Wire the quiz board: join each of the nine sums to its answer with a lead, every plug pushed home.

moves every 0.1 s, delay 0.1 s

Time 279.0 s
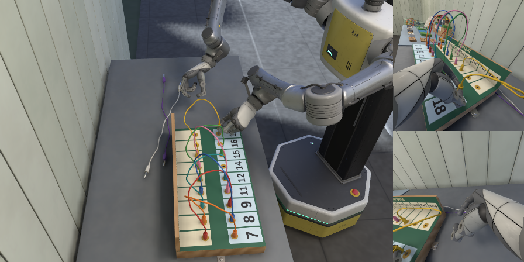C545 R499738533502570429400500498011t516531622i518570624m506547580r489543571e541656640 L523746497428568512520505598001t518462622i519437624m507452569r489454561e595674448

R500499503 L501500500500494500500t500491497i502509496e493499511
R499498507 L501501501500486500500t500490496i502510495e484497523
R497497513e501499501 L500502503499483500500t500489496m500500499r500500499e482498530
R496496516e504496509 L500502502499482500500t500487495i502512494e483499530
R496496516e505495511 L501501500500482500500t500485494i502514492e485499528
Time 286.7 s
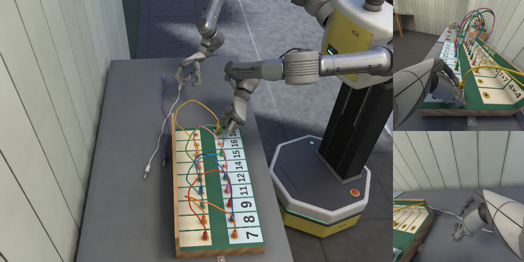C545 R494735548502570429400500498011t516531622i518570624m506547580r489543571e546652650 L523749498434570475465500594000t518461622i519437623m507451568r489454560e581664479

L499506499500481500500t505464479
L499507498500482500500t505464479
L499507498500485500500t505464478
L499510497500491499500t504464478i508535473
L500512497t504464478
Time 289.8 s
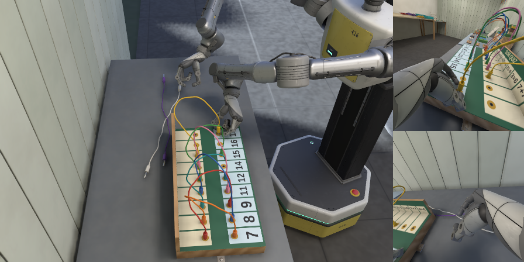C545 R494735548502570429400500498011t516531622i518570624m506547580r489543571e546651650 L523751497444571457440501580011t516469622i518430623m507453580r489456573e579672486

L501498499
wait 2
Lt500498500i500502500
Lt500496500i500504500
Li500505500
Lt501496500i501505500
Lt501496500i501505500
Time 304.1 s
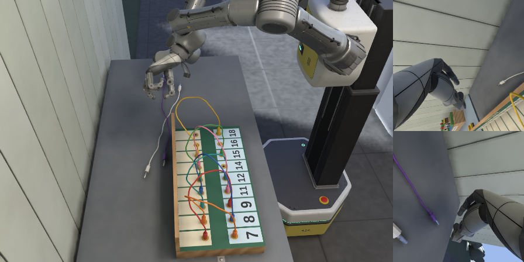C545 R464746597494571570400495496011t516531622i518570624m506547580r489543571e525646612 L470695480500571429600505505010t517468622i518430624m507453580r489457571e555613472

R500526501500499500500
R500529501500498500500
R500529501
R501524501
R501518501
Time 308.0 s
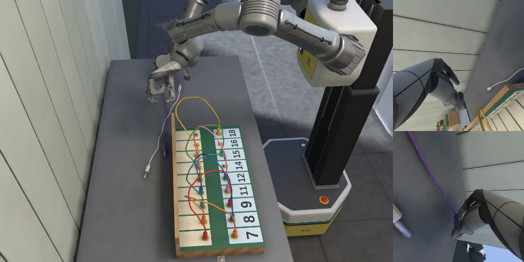C545 R462757614492571570400495494001t518538622i519563624m507548569r489546561e524653625 L469714495500571429600504505010t517468622i518430624m507453580r489457571e544623484

R498493537e503502537 L500536527
R498494534 L500531525500500501500
R499495527 L500525520
R500496520 L500520515
R501497514 L501514510500500500500
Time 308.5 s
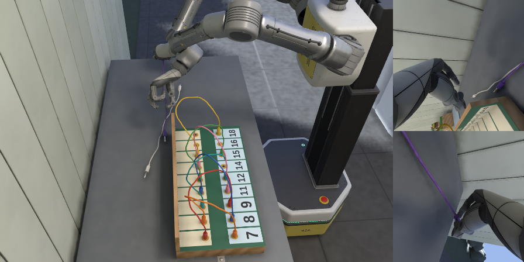C545 R461754631492571570400495494001t518538622i519563624m507548570r489545562e526651640 L469730508500571429600505505010t517468622i518430624m507453580r489457571e536635496

R500497510 L501510507
R500498507 L501506504
R501498504 L501503502
L501501501
R501498500 L501500500
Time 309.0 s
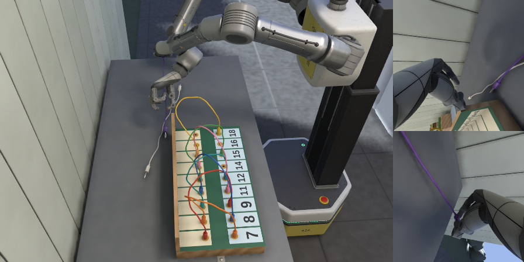C545 R461754635492571570400495494001t518538622i519563624m507548570r489545562e527650642 L469734510500570429600505505010t517468622i518430624m507453580r489457571e535638499

hold
hold
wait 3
R501499499 L501500498
hold
hold
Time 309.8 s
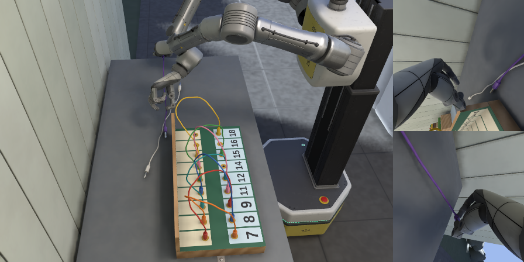C545 R461754635492571570400495494001t518538622i519563624m507548570r489545562e527650642 L469734510500570429600505505010t517468622i518430624m507453580r489457571e535638499

hold
L502506500
L502513501
R501499499 L501521502
L501526502
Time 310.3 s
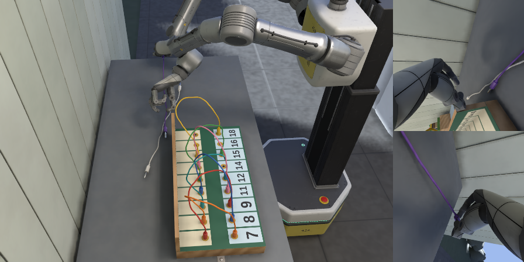C545 R461754634492571570400495494001t518538622i519563624m507548570r489545562e527650642 L469738510500570429600505505010t517468622i518430624m507453580r489457571e533642500

L502534503500499500500
L502537503
L502535503
L501530502
L501524500
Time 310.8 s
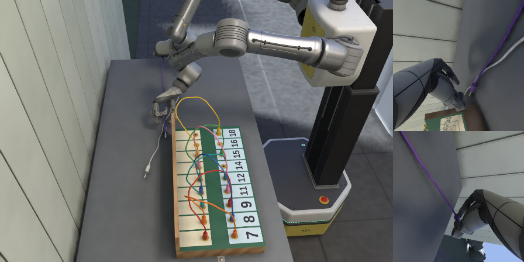C545 R461754634492571570400495494001t518538622i519563624m507548570r489545562e527650642 L469757512502570429600505507010t517468622i518430624m507453580r489457571e530657505

L502518500
L501510499
L501505499
hold
hold
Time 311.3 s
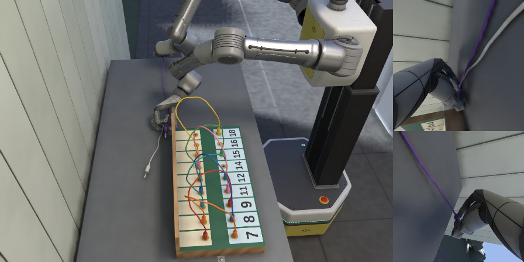C545 R461754634492571570400495494001t518538622i519563624m507548570r489545562e527650642 L469764512501570429600505506011t517468622i518430624m507453580r489457571e529661506

Lt500501501
hold
Lt500500501i500502500
Lt500496500i500505500
hold
Lt501495500i501505500
Li501505500
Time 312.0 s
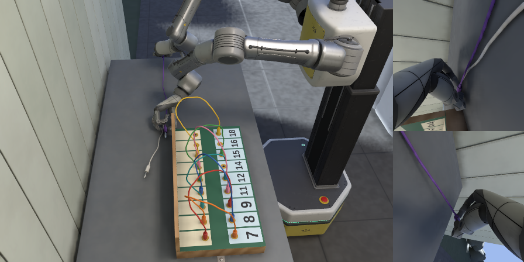C545 R461754634492571570400495494001t518538622i519563624m507548570r489545562e527650642 L469764512501570429600505506007t517467622i518434624m507453580r489457571e529661506

Lt501496500i501505500
Lt501495500i501506499
Lt500501500i501506499
Lt500498499i500504498
Lt501495498i501507497m500500497r500499497
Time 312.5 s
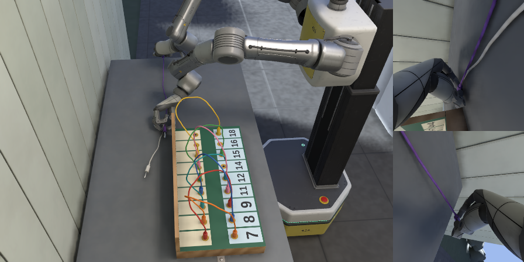C545 R461754634492571570400495494001t518538622i519563624m507548570r489545562e527650642 L469764512501570429600505506003t517464622i519437625m507453580r489457571e529661506

Lr500500497
Lm500500496r500500497
Lm500500497r500500497
Lm500500497r500500497
Lm500500497r500499497
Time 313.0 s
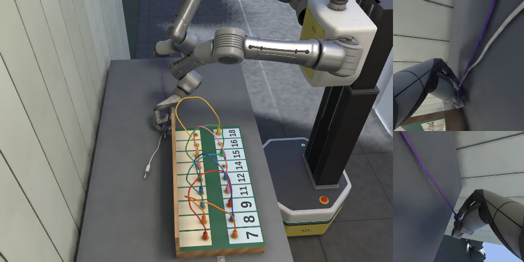C545 R461754634492571570400495494001t518538622i519563624m507548570r489545562e527650642 L469764512501570429600505506002t517463622i519437624m507453575r489456566e529661506

hold
Lm500500497r500499497
hold
Lm500499497r500499498
R501497499 L502499500t500494498i501507497
R501492498 L502494501501500500500t501490497i502510495
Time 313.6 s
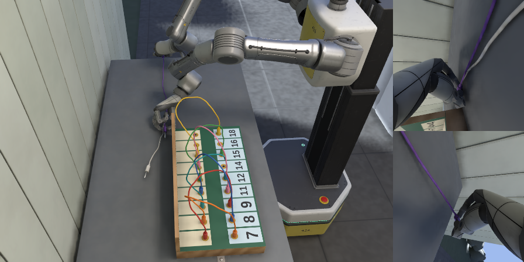C545 R461754634492571570400495494001t518538622i519563624m507548570r489545562e527650642 L469764512501570429600505506002t517463622i519437624m507452570r489455562e529661506

R500487496498501501500 L502486501502499501500t501490497i502511495m500500499r500499499
R499485492494502502500 L502477500505498502500t500493498i501507497m500499498
R499485489490502502500 L502472500509498503500t500496499i501505498m500500499
R498488486487503502500 L502469500513497504500
R496491483484504503500 L502468500516496505500t500495499m500500501r500500501
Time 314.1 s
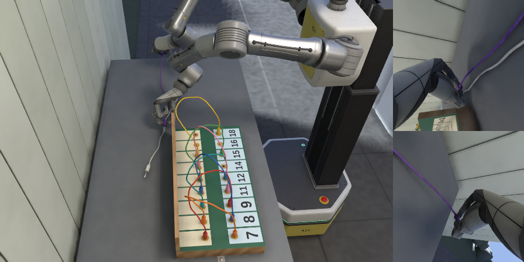C545 R459748629492580560400492498001t518538622i519563624m507548570r489545562e529645645 L469753513500579439599508510002t517463622i519438624m507452568r489454561e531650499

R495493482483505503500 L501469500517495506500m500500501
R495493482482505503500 L501469498517495506500
R495493485482505504500 L503469496517495505500
R495494488482505504500t500506497 L504469493517495505500r500501500
R496494490482504504500t500507497i501494498r500501499 L504470492517496506500t501493498i501506497
